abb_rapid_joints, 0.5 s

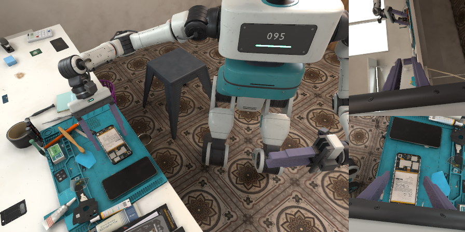R joints -13 70 31 96 -87 90 -48, 413 -486 34, 32 35 -88, 74 -68 0, 89. L joints -1 18 -7 113 98 -61 22, 422 26 53, 29 -96 0, -1 0 -100, 26. Torso joints 205. Camera 814 -131 640, -65 -20 -73, -21 97 -8
T_ROB_R: MoveAbsJ [-12.9,70.3,31.0,96.5,-86.5,89.9,-48.0], vmax, fine, tool0;
T_ROB_R: g_MoveTo 89.0;
T_ROB_L: MoveAbsJ [-1.1,18.1,-6.7,113.3,98.2,-61.2,22.0], vmax, fine, tool0;
T_ROB_L: g_MoveTo 26.2;
Set_torso [204.7];

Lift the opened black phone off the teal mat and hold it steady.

T_ROB_R: MoveAbsJ [-13.4,69.5,30.3,96.6,-87.4,88.8,-48.6], vmax, fine, tool0;
